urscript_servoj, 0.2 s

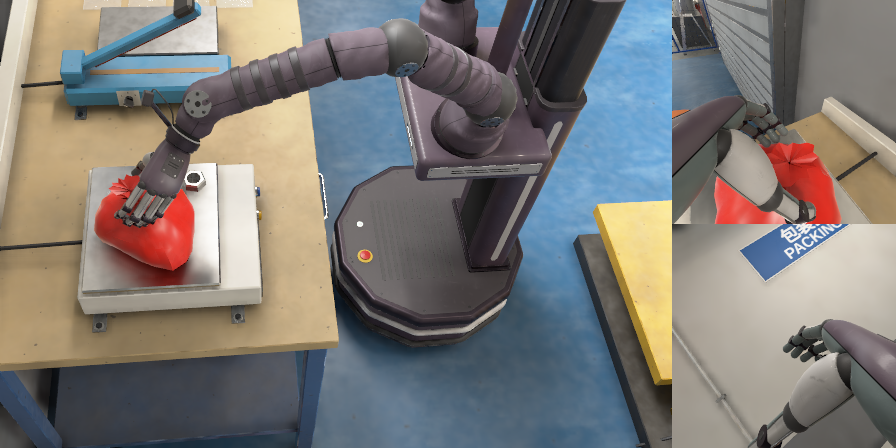R joints -95 61 -123 115 -35 -40 145, 582 -127 1541, 79 61 4, 55 -74 39, 114, tips 15 -24 137, 21 109 141, 4 109 141, -13 110 136, -28 111 118. L joints 0 38 -13 68 122 -37 -68, 804 367 1048, 57 -12 -81, -21 -98 -1, 89, tips 15 11 139, 21 -93 141, 4 -91 141, -12 -91 137, -27 -96 121. Torso joints 526. Camera 593 1249 2236, -12 -55 -83, -99 11 8
servoj([-1.6621, 1.0581, -2.1383, 2.0147, -0.6038, -0.7058, 2.5307]) # right
rq_move(0) # right
set_thumb([0.015, -0.024, 0.137]) # right
set_index([0.021, 0.109, 0.141]) # right
set_middle([0.004, 0.109, 0.141]) # right
set_ring([-0.013, 0.110, 0.136]) # right
set_little([-0.028, 0.111, 0.118]) # right
servoj([-0.0004, 0.6562, -0.2198, 1.1835, 2.1253, -0.6393, -1.1803]) # left
rq_move(57) # left
set_thumb([0.015, 0.011, 0.139]) # left
set_index([0.021, -0.093, 0.141]) # left
set_middle([0.004, -0.091, 0.141]) # left
set_ring([-0.012, -0.091, 0.137]) # left
set_little([-0.027, -0.096, 0.121]) # left
set_torso([0.526])

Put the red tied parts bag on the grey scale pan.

servoj([-1.6633, 1.0581, -2.1393, 2.0152, -0.6044, -0.7058, 2.5308]) # right
servoj([-0.0040, 0.6065, -0.2142, 1.2226, 2.1226, -0.6484, -1.1907]) # left
set_thumb([0.015, 0.010, 0.139]) # left
set_index([0.021, -0.094, 0.141]) # left
set_middle([0.004, -0.094, 0.140]) # left
set_ring([-0.013, -0.095, 0.136]) # left
set_little([-0.028, -0.097, 0.121]) # left
